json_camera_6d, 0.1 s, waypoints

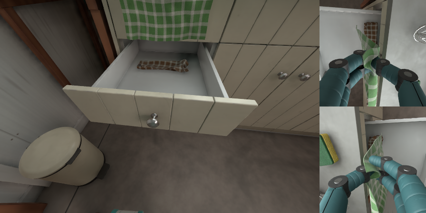R 125 -385 170, 4 45 89, -11 89 -44, 0, tips 0 -2 145, 12 2 146, -12 0 147. L -81 -397 192, 3 44 90, 12 -89 44, 0, tips 0 2 144, 12 -2 146, -12 -2 146. Base. Head 7 49. Camera 894, 0 -66 -75
{"right": {"position": [0.125, -0.385, 0.170], "rotation": [0.993, 0.082, -0.082, -0.110, 0.890, -0.442], "gripper": 0.000, "thumb": [0.000, -0.002, 0.145], "index": [0.012, 0.002, 0.146], "middle": [-0.012, 0.000, 0.147]}, "left": {"position": [-0.081, -0.397, 0.192], "rotation": [-0.992, -0.096, 0.082, 0.123, -0.892, 0.435], "gripper": 0.000, "thumb": [0.000, 0.002, 0.144], "index": [0.012, -0.002, 0.146], "middle": [-0.012, -0.002, 0.146]}, "base": [0.000, 0.000, 0.000], "head": [0.119, 0.849]}

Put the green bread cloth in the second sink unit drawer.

{"right": {"position": [0.121, -0.362, 0.221], "rotation": [0.993, 0.082, -0.083, -0.110, 0.892, -0.438], "gripper": 0.000, "thumb": [0.000, 0.029, 0.122], "index": [0.012, -0.022, 0.131], "middle": [-0.012, -0.025, 0.130]}, "left": {"position": [-0.087, -0.373, 0.243], "rotation": [-0.992, -0.096, 0.084, 0.123, -0.894, 0.431], "gripper": 0.000, "thumb": [0.000, -0.028, 0.122], "index": [0.012, 0.023, 0.130], "middle": [-0.012, 0.024, 0.130]}, "base": [0.000, 0.000, -0.001], "head": [0.122, 0.834]}
